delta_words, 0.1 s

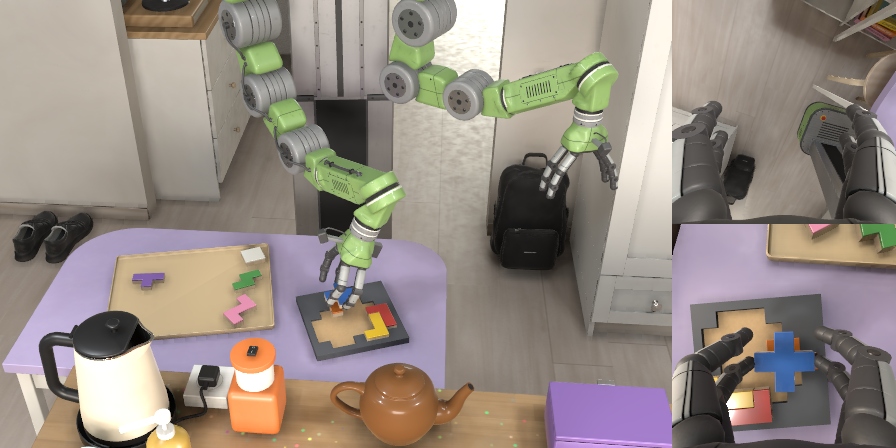R -33 1156 1420, -40 91 -8, -20 0 98, 64, tips 18 -40 146, 18 40 146, -18 42 147, -18 -41 147. L 503 1016 1591, -1 100 -8, -97 -2 -23, 126, tips 18 74 147, 18 -74 147, -18 -74 147, -18 74 147. Base. Camera 1219, -2 57 82, 100 3 0

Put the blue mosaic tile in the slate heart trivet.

R right 31 down 8 near 4 ccw 3 open 1i500500500m500490499r500509499 L right 0 tipaway 0 B500500500
